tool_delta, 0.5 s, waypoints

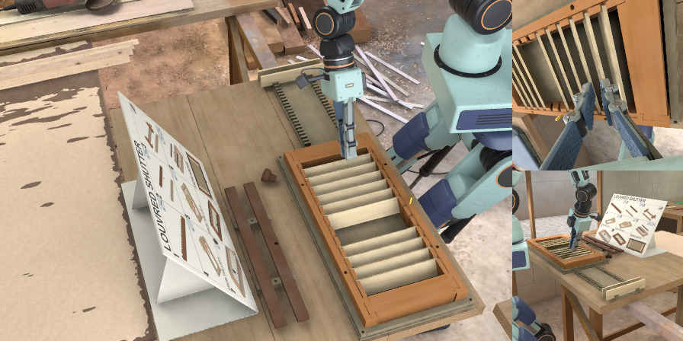R 179 971 974, 13 89 -44, -26 46 85, 12. Camera 1056, -2 73 69, 100 2 0

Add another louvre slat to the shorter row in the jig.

R496678398469500500500
